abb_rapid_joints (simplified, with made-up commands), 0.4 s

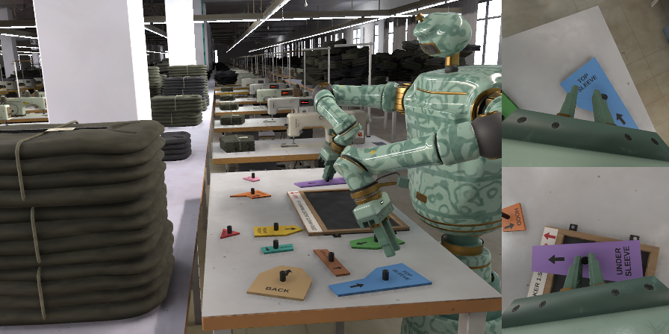R joints 104 43 -113 135 -153 125 121, 368 -253 75, 15 -45 -88, -95 -30 -1, 13. L joints 99 51 -107 96 133 -125 45, 437 359 59, -32 31 -89, 69 73 0, 27. Torso joints 309. Base. Camera 924 1279 491, -17 -96 -23, -98 19 -3
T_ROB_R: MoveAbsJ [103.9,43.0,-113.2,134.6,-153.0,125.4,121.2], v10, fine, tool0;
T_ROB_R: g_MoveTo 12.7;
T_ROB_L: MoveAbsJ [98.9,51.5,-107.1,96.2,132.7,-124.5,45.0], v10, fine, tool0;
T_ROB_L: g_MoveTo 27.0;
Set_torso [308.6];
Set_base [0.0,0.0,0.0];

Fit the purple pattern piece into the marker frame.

T_ROB_R: MoveAbsJ [99.4,42.9,-114.5,135.4,-150.8,127.0,136.8], v150, fine, tool0;
T_ROB_R: g_MoveTo 0.4;
T_ROB_L: MoveAbsJ [99.0,49.6,-107.8,92.4,134.3,-125.5,45.4], v40, fine, tool0;
